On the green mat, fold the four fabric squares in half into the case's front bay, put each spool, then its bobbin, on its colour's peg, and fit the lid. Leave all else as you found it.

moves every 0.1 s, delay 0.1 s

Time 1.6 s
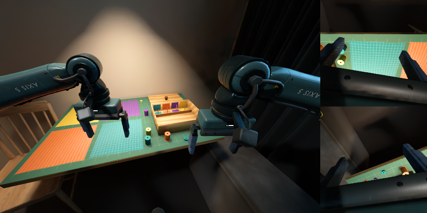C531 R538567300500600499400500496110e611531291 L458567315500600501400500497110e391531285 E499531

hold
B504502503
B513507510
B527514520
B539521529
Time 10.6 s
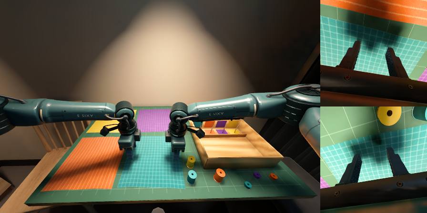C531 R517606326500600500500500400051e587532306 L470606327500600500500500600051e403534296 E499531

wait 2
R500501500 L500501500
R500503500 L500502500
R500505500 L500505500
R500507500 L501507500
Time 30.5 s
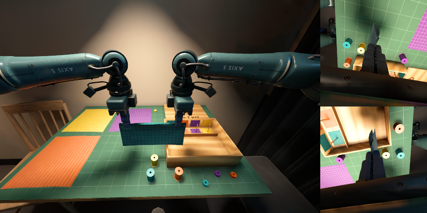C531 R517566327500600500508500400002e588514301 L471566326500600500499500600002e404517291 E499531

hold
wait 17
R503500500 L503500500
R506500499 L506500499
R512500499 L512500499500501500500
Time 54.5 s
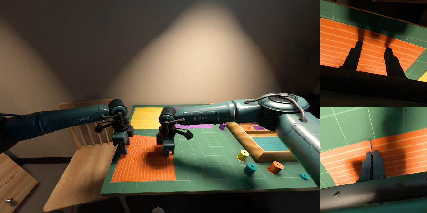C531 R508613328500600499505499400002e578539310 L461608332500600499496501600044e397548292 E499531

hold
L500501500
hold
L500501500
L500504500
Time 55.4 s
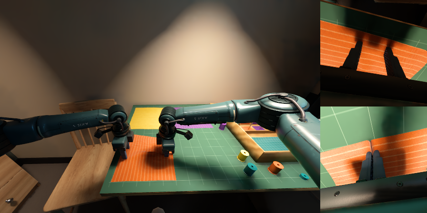C531 R508613328500600499505499400002e578539310 L461612330500600499496501600044e397549292 E499531

L500505500
hold
L500505500500500500497
hold
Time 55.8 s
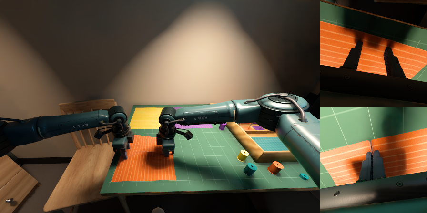C531 R508613328500600499505499400002e578539310 L461612330500600500496500600043e397550292 E499531

hold
L500505499498500500497
hold
hold
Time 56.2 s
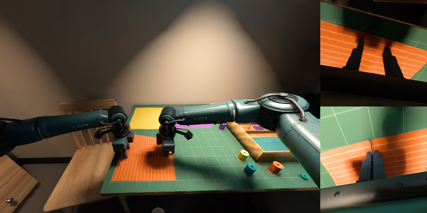C531 R508613328500600499505499400002e578539310 L461612331500600500495500600038e397550292 E499531

L500505498499501500497
hold
hold
L500505498498500500500
L500505498498500500497
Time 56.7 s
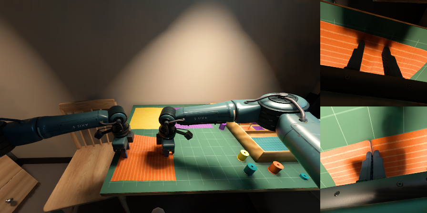C531 R508613328500600499505499400002e578539310 L461612331500600501496499600035e397550292 E499531

hold
hold
hold
L500505497498500500495
hold
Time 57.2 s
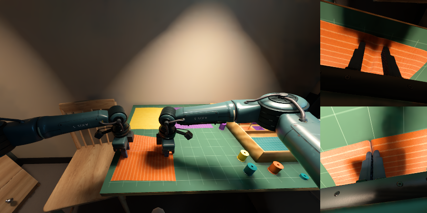C531 R508613328500600499505499400002e578539310 L461612331500600501496499600029e397550292 E499531

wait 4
L500505497498500500494
hold
hold
hold
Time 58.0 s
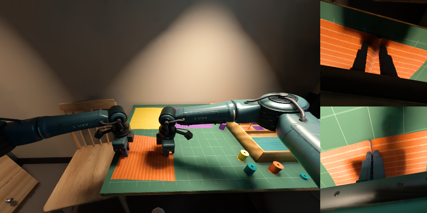C531 R508613328500600499505499400002e578539310 L461612331500600501495499600023e397550292 E499531

L500505497499501500495
hold
hold
hold
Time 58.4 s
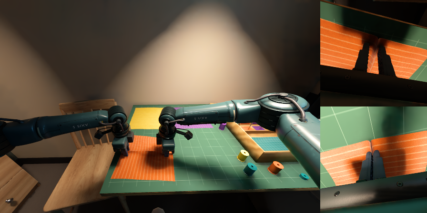C531 R508613328500600499505499400002e578539310 L461612331501600501496499600018e397550292 E499531

hold
hold
L500505498498500500495
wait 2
L499505497499500501497
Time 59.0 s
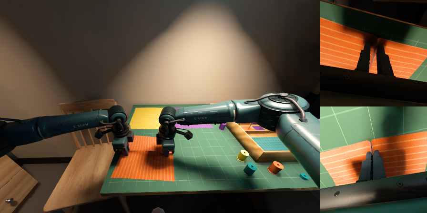C531 R508613328500600499505499400002e578539310 L461612331501600500496500600014e397550292 E499531

L499505497499500500493
L499505497498500500494
hold
hold
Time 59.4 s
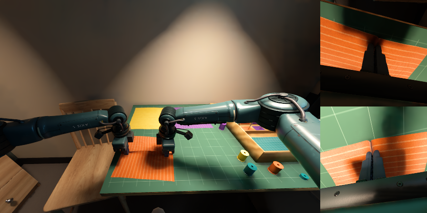C531 R508613328500600499505499400002e578539310 L461612331500600500496500600002e397550292 E499531

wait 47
L500504497
hold
hold
hold
hold
R500501499 L499502497
R500498499 L499499497
R500492499 L500493498
R500486499e501488499 L500486500500501500495
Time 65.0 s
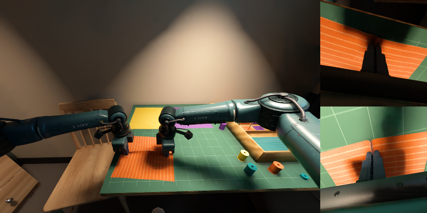C531 R508612328500600498506498400002e578539310 L461612330500600499496501600002e397550291 E499531

R500481500500499500500e501488499 L500481500
R500478500e503487498 L500478500
R500475500 L500475500
R500472500500499500500 L500471500500501500500
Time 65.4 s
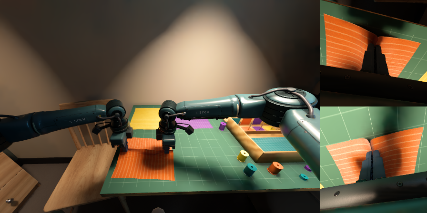C531 R508605327500600498506498400002e579535309 L461604330500600500497500600002e396547291 E499531

R500469500 L500469500
R501468500500499500500 L500469501
R503468500 L502468501500501500500
R505468500500499500500 L505467499
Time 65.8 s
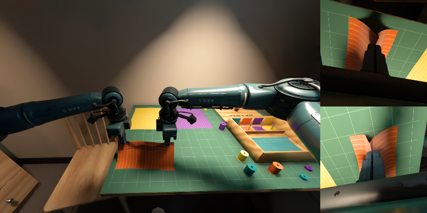C531 R508590327500600498508498400002e580527307 L462590330501600500498500600002e397540292 E499531

R509467499 L510467498500502501500
R513468498500499500500 L514468497
R518469497500499500500 L518469497500501500500
R522471496 L521470496500501500500e515481507
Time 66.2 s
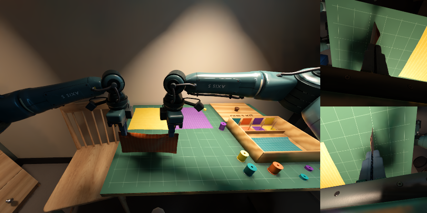C531 R513578327500600498509498400002e584523305 L466578329500600500500500600002e400536293 E499531

R525473496500498499500 L524473495500502500500e519474507
R528476496 L528476494e520474506
R530480495500499500500 L530480494e522477506
R532483495501499500500 L532483493500501500500e524477505
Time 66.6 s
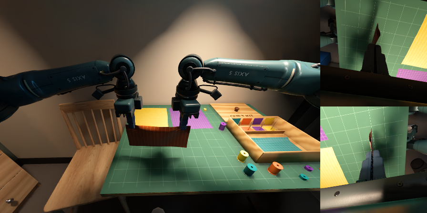C531 R525567325500600499511499401002e595518299 L478566327500600500502500600002e410524297 E499531

R534488495 L534488493500502500500e527480506
R535493494500499500500 L535492493500502499500
R535497494 L535497493
R536499494500499500500 L536499493500501500500
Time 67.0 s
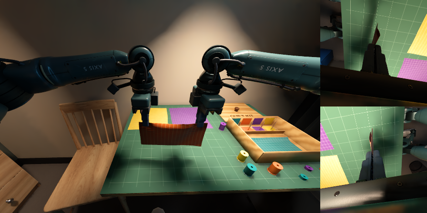C531 R539563323500600499512499401002e607519291 L492562324500600500504500600002e421518300 E499531

R536500494500498499500 L536500492500502500500
R535500494 L535500492
R534500494 L534500493501501499500
R533500495500499500500 L533500493
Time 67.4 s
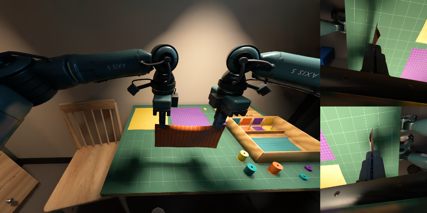C531 R554563320500600499514499401002e617523282 L507562321500600500506500600002e434517303 E499531

R531500495 L531500493500501500500
R529500495 L528500494500501500500
R526500496500499499500 L525500495
R522500496 L523500495
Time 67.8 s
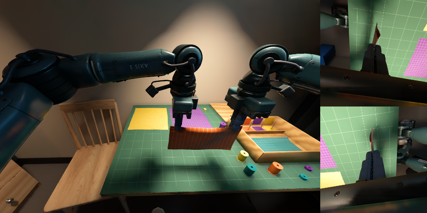C531 R566563319500600499515500401002e624526275 L519563318500600500507500600002e445516303 E499531

R519500497 L520500496500501500500
R516500497 L516500497
R511500498 L510500498
R507500499 L506500498
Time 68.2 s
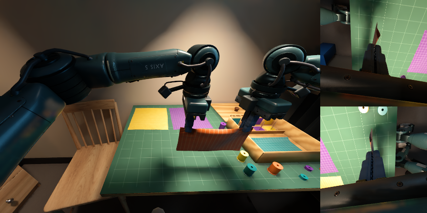C531 R572563318500600500516500401002e627528270 L526563317500600500508500600002e452516303 E499531

L503500499
hold
hold
hold
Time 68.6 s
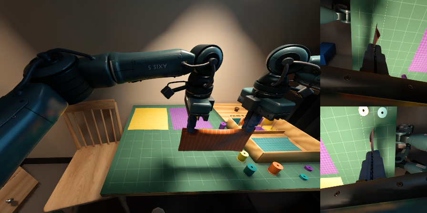C531 R573563318500600500516499401002e627529270 L526563317500600500508500600002e453516303 E499531

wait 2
B500498500
B500495500
B501491500
B501488500
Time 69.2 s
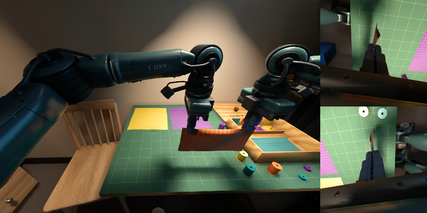C531 R573563318500600500516499401002e627529270 L526563317500600500508500600002e452516303 E499531

B502484500
B502481501
B502478501
B502475500
